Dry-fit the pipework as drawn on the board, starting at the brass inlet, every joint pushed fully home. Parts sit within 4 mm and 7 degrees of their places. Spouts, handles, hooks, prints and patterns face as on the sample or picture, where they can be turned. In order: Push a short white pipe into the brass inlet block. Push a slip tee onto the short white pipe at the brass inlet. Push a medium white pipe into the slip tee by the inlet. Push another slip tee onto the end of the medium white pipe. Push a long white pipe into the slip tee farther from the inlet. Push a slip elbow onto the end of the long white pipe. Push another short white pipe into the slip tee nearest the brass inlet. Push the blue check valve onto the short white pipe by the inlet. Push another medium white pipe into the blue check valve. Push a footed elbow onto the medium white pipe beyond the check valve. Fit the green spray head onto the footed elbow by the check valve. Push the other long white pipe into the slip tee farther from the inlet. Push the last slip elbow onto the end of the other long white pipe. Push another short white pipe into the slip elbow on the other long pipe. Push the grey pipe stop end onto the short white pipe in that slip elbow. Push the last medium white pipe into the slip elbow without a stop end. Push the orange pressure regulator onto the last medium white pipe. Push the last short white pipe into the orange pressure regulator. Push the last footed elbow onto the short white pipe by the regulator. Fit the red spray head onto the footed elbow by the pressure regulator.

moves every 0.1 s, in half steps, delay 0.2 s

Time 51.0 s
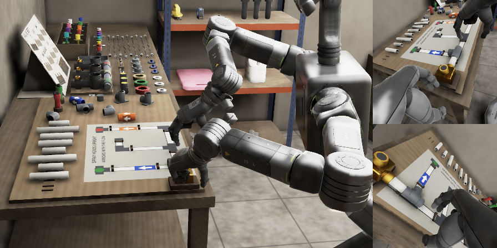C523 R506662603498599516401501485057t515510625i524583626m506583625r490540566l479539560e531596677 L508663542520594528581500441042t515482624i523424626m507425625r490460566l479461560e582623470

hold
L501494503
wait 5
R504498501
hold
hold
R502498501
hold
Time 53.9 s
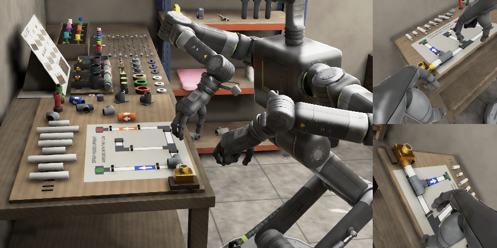C523 R506661614490599513422500438057t515510625i524583626m506583625r490540566l479539560e490595690 L538658562504594534599500489042t515482624i523424626m507425625r490460566l479461560e637623537

B508439568
B507446562
B506452555
B505459546
B504467536
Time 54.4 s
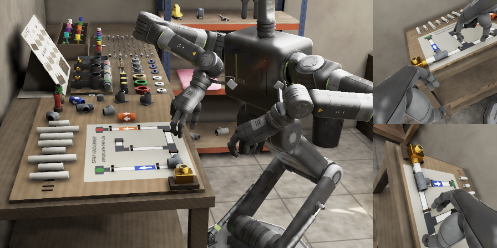C523 R503661619488599510441500419057t515510625i524583626m506583625r490540566l479539560e468595688 L547658578495594534599500515042t515482624i523424626m507425625r490460566l479461560e650623578

B502476527
B501486516
B500495507
hold
hold
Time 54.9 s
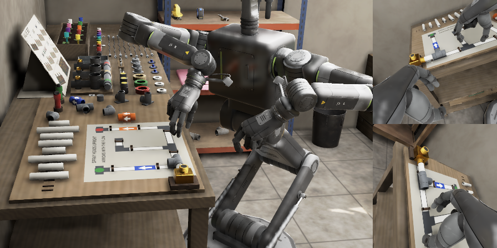C523 R501661621487599508451500413057t515510625i524583626m506583625r490540566l479539560e458595686 L550658585491594533596500527042t515482624i523424626m507425625r490460566l479461560e652623599

hold
hold
L496496505t500501500i500499499m500499500
R494498504t500503500i500499500m500498500 L496498499
R486498503500496500500t501511499i500495499m500495499r500500498l500500498 L492498493498500499500i500499500
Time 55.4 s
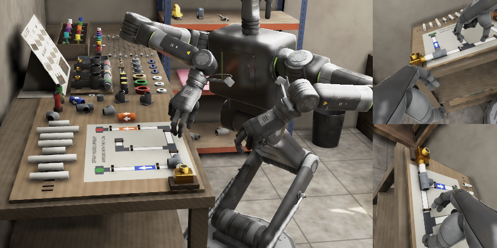C523 R502661620486599508451501413057t515510625i524583626m506583625r490540566l479539560e458595686 L551659585491594533596500527042t515482624i523424626m507425625r490460566l479461560e652623599

R466500506498492499500t500504500i500498500m500498500r500501500l501500500 L477498483494502498500
R445500509499490497500t500498500i500501500m500501500r500500501l500500501 L462496471491504497500
R421502511500486496500r500500501l500500501 L447496459486504497500
R408502513498484495500 L438496449484506496500
R398502515497482497500e448518589 L433496445482506496500
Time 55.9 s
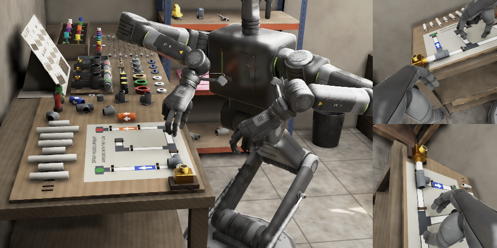C523 R495661621487599507455500411050t515516625i524580625m506580625r490540566l479539559e453596692 L546659581492595530597500526044t515483624i523423625m507424625r490460566l479461560e646626595

R394500516497480497500e455516592 L430496442482506496500
R394500516498480495500e463520587 L434498443482506496500
R396502517498480495500e469524582 L437500447482506497500
R394502516498480495500e477524574 L445502454484504498500
R394500514497480497500e483522562 L456502464487504500500
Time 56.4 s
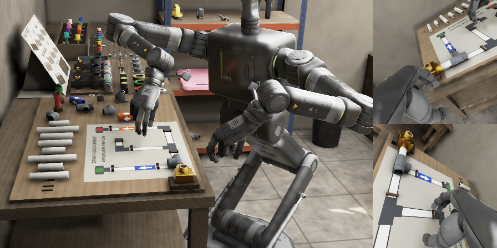C523 R469662624490599504470501404055t515512625i524582625m506582625r490540566l479539560e441601714 L529659566497599517598499521044t515483624i523423626m507424625r490460566l479461560e626631585

R394500514499480497500e488522549 L472502479492502499500
R394500516499480497500e491522541 L485500488
R394500516500480496500 L495496496496500500500
R394502516500480496500 L500498500
R394502514500480496500
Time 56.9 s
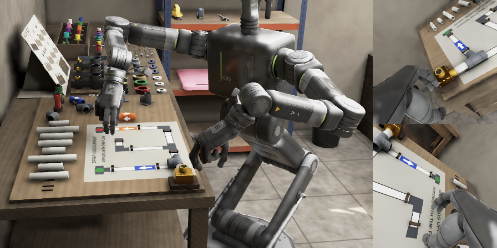C523 R442663628494600501488500401055t515512625i524582625m506582625r490540566l479539560e436607729 L519659557499600508598500518044t515483624i523423626m507424625r490460566l479461560e614632582

R395502512499480497500
R399504514499480497500
R403506513499482497500 L501498503
R419510512499484497500
R434512510501488498500
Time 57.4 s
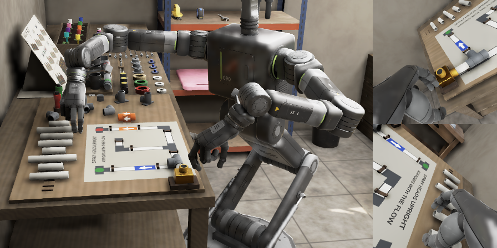C523 R414664631498600500505500400055t515512625i524582625m506582625r490540566l479539560e435615729 L519660557499600507598500518044t515483624i523423626m507424625r490460566l479461560e614632582

R459510506500492500500
R480506503
R492502504499498502500
hold
hold
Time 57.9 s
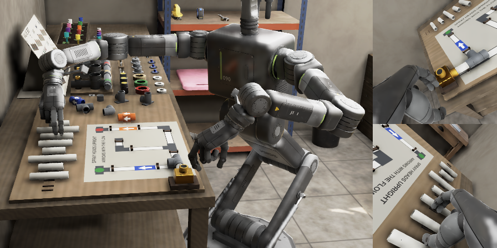C523 R400667633501600500515499401055t515512625i524582625m506582625r490540566l479539560e436620721 L519660557499600507598500518044t515483624i523423626m507424625r490460566l479461560e614632582

R502498501
hold
hold
R504498501
R504496500 L502498501
hold
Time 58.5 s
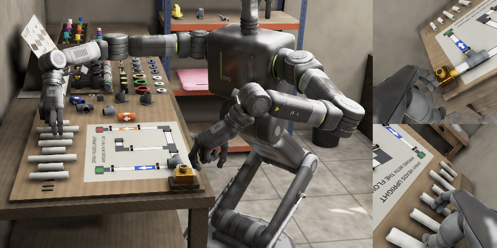C523 R399667633500600500515500401055t515512625i524582625m506582625r490540566l479539560e437620720 L519660557499600507598500518044t515483624i523423626m507424625r490460566l479461560e614632582

hold
R501498503
hold
R501502503t500506500i500494500m500495500
R502510501t500512500i500489500m500489500e500498494
R503518499502500501500t500512500i500488500m500488500
R503524499t500511500i500488500m500488500
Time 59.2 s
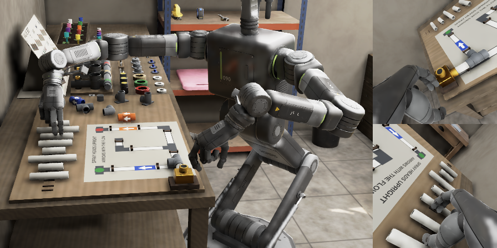C523 R400667633500600500515500401053t515513625i524581625m506581625r490540566l479539560e437620720 L519660556499600507598500518044t515483624i523423626m507424625r490460566l479461560e614632582

R504524501t500511500i500489500m500489500
R501518503t501513496i499493498m500494498r500500499l500500499
R501508503t500501500i500498500m500499500r500501500l501500500
Rt500505498i499496499m500497499
Rt502525491i498485496m499486495r500500498l500500498
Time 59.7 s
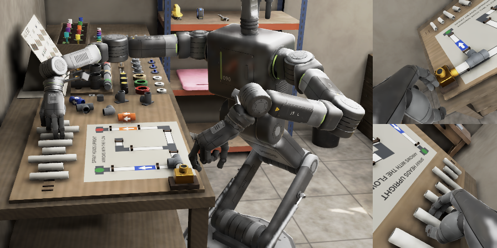C523 R400673632500600500515500401018t515530624i524563625m506564625r490540566l479539559e437622720 L519660556499600507598500518044t515483624i523423626m507424625r490460566l479461560e614632582

R501500503t506544476i496476490m499477489r500500497l500500497
R501500503t508549468i496472486m499474485
Rt507545472i498474488m500477487r500500497l501501497
Rt507542475r500500497
Rt506538479i499477490m500479489l501501498
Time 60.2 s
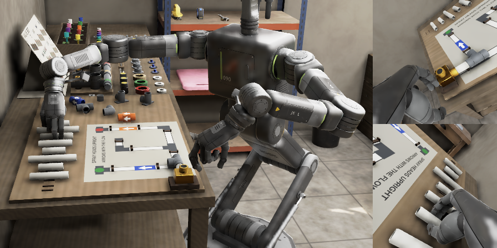C523 R401674632500600500516500401014t514533623i519562625m503562624r490541563l479539557e437622720 L519660556499600507598500518044t515483624i523423626m507424625r490460566l479461560e614632582

R503498503t504532485i499481493m499483492r500500497l500500498
R503490503t502526489i498485494m498486494l500500498
R510478502501502498500t501518494i496490497m498490496r500501497l500500498 L503496503
R520460499500508500500t500511497i498493498m499493497r500501497l500501498
R539456493500518500500t500503499i499497499m500497499l500501498
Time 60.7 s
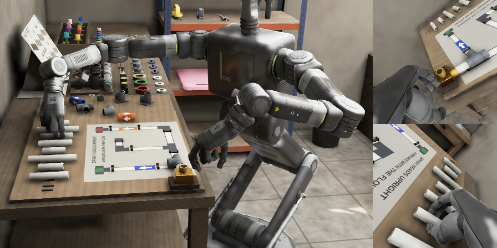C523 R400673632500600500515500401014t515533623i524562625m507563625r490540559l479540553e437622720 L519660556499600507598500518044t515483624i523423626m507424625r490460566l479461560e614632582

R561464484500528500500t500503499r499501498
R575478481500534500500t501509498i499495499m499495499r499502499l500501500e498462529
R585486478499538502500t502518495i499492498m499492497r500501501
R587492479499540502500t504529489i498487495m499487494l500500501
R589496480500542500500t504530487i498485494m499485493
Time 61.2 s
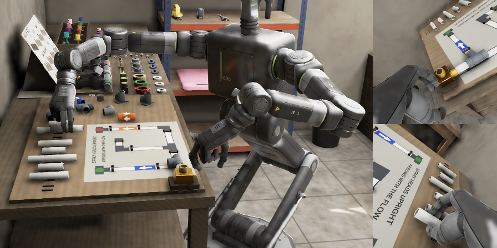C523 R411665629500600501497501400017t515530624i523562625m506563625r490542556l478541551e436614726 L519660557499600507598500518044t515483624i523423626m507424625r490460566l479461560e614632582

R587496479498542499500t503527489r500501499
R588496477500542500500t503525490i498486495m500487494l500500499e512464462
R585496478500540500500t503523492i498487496m500488495e516464452
R585498478500542500500t502520493i498489497m500489496
R585498478500542500500t502517494i499490497m499491496
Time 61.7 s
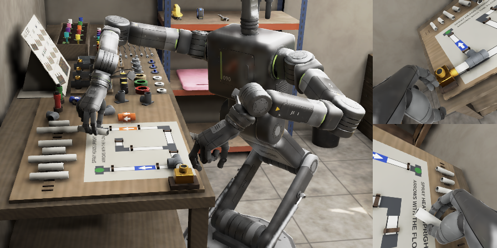C523 R433665623498600501462500408015t515532624i524561625m506562625r490543557l478541552e437605724 L519660557499600507598500518044t515483624i523423626m507424625r490460566l479461560e614632582

R587500479500542500500t501514496i499492497m499492497
R585498478500540500500t501510497i499494498m500494497
R585498478501540498500t501509498m500495498e542480415
R584498480503540499500i499495499
R586496481502542501500t501514496i499494498m500494497
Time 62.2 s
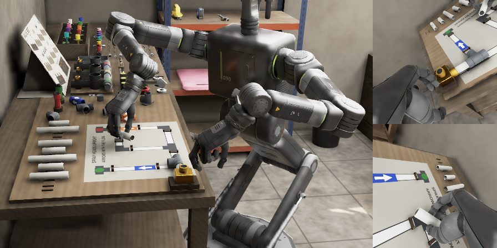C523 R456665617498600501431500428016t515531624i524561625m506562625r490543556l478541551e443599707 L519660557499600507598500518044t515483624i523423626m507424625r490460566l479461560e614632582

R584498480500542500500
R585498478500542500500t501513496
R582502479502540501500t501514496m499494498
R582504481502538501500t502517495i499492498m499493497e575508425
R571510486500534500500t502518494i499491497m499492497e566518437
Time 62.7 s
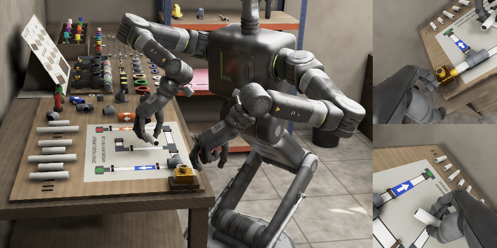C523 R478665611499600503409500458016t515530624i524561625m507562625r490543556l478541551e458597685 L519660556499600507598500518044t515483624i523423626m507424625r490460566l479461560e614632582

R555516489500526500500e548536452
R536522494500518500500t502517495e530544466
R516518497t502516495i498492497e513536481
R504510500e503524493
Rt501515496i499493498m500493497
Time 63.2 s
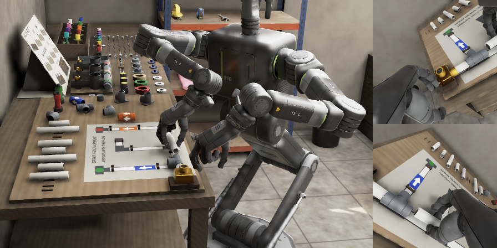C523 R494668607499600504401500484016t515531624i524561625m506562625r490543556l478541551e472603671 L520660556499600507598500518044t515483624i523423626m507424625r490460566l479461560e614632582

Rt501516495i499492498
R501498503500502500500t501517495m500492497
Rt501516495
Rt501514496m499493498
R499500504t501512497i499494498m499494498 L499498502
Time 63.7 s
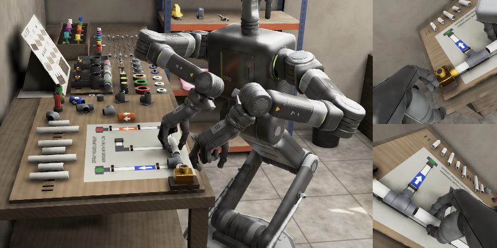C523 R495670607499600504401500485016t515531624i524561625m507562625r490543556l478541551e472606670 L519660557499600507598500518044t515483624i523423626m507424625r490460566l479461560e614632582

R499504504t501511497e501512496
R499508502502502501500t501510498i499495499m500495498e501522496
R499508502t501509498i499496499m500496498e502526494
R499506502500502500500t501508498e502522494
R499502502500502500500t501507498i500496499m500497499e501518496
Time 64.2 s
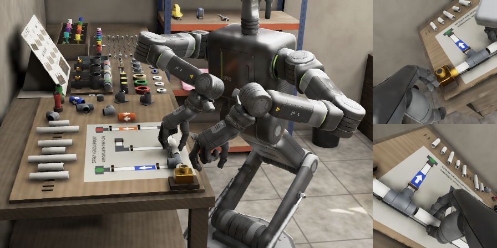C523 R495671607499600505401500486016t515530625i524561626m506562625r490543556l478541551e472609669 L519660556499600507598500518044t515483624i523423626m507424625r490460566l479461560e614632582

R500498500t500505499i500497499r500499501l501500501e501516498
R501498496m500498499r500499502l501500502e504520495
R500498494500502500500i499498499l501499502e507516494
R503498493r500499502l500499502
R502498494500504500500t501507498
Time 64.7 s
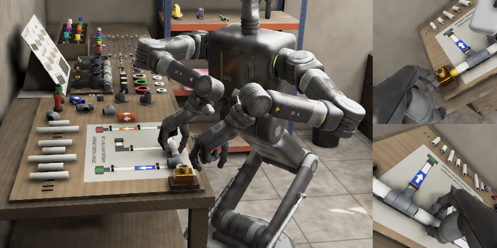C523 R495672606499600505401500487017t515529625i524561626m506562625r490542557l478541552e472614669 L519660556499600507598500518044t515483624i523423626m507424625r490460566l479461560e614632582

R500498494t502509498i500496499m500496499
R500498494t503511497i500495499m500495498r499501499l500501499
R500498494t503513496i499494498m499493497r499501498
R501498498l501501498
R500498504t504511497r500501498l500501498
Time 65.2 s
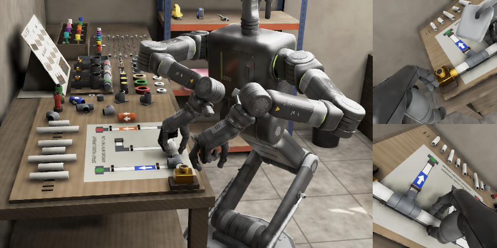C523 R495672604500600506401500490017t514530625i524561625m507562625r490542559l478540553e474615667 L519659557499600507598500518044t515483624i523423626m507424625r490460566l479461560e614632582

R502496507t505513496
Rt505517495i499492498m500492497
Rt504519494i499491497m500491496
hold
Rt503518494
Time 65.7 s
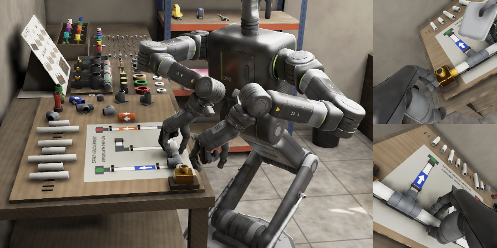C523 R495672604500600506401500489016t515531624i523561625m506562625r490543556l478542551e474615667 L519660556499600507598500518044t515483624i523423626m507424625r490460566l479461560e614632582

Rt503517495m500492497
hold
R497498503
hold
Rt503515495i499493498m499493497
Rt503515496
Rt503514496i499494498m499494498
Rt502511497i499495498m500495498
Rt501504499i500498499m500498499
Rt500499500i500501500m500501500
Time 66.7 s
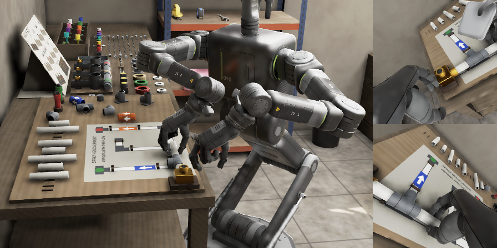C523 R495672604500600506401500489017t515530624i524561625m506562625r490543556l478542551e473615668 L519660556499600507598500518044t515483624i523423626m507424625r490460566l479461560e614632582

Rt500499500i500501500
Rt500498500i500502500m500502500
Rt500498500i500503500m500503500
Rt500495500i500506500m500506500r500499501l500499501
Rt500490500i500511500m500511500r500500503l500500503
Rt500492500i500510500r500499504l500499504
Rr500499503l501498506
Rr500497504
